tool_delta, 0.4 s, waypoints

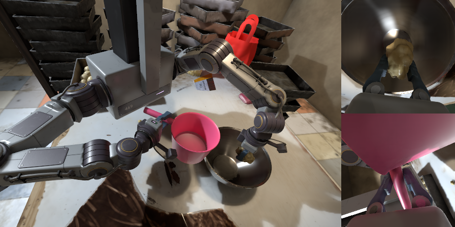R 20 382 338, 52 17 83, -9 99 -15, 16. L 315 495 290, -1 100 -1, -63 -1 -78, 31. Base. Camera 638, 6 72 69, 100 -9 0

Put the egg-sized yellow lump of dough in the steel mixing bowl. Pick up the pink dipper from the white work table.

R500499500500500499485 L498500591500500500499
